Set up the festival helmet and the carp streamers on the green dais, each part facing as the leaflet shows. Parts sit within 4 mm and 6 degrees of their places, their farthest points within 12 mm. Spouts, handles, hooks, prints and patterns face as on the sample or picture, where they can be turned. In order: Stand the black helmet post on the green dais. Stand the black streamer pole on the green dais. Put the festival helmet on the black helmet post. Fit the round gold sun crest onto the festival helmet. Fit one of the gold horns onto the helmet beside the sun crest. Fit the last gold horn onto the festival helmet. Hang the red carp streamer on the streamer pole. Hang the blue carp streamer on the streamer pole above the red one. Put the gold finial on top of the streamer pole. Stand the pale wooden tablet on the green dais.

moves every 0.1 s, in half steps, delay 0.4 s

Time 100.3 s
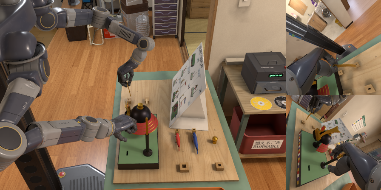C539 R477697429531594513555472578032t515523624i524570625m506570625r490541566l479539560e414614345 L471699520507599485599496516000t515463625i524450626m506449626r490459560l479460555e435632575

L496454499503466491500
L495456497503466491500e476478523
L496460495503466491500
L496464495502464493500
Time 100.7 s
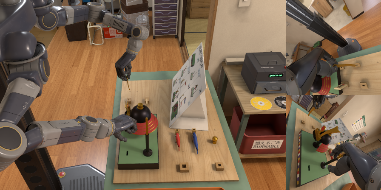C539 R477697429531594513555472578032t515523624i524570625m506570625r490541566l479539560e414614345 L470689520519598492590486541000t515463625i524449626m506449626r490459560l479460555e429628581

L497466492502464493500
L497470491502464493500
L496474489503464495500e489484510
L496478489503464497500e496480506
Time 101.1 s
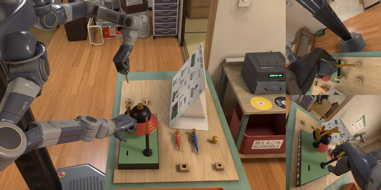C539 R477697429531594513555472578032t515523624i524570625m506570625r490541566l479539560e414614345 L470680520526596500575479563000t515463625i524449626m506449626r490459560l479460555e423625586

L497482486503466497500e499486503
L499484485501464497500e499488503
L499486484501464497500
L497488484501464497500
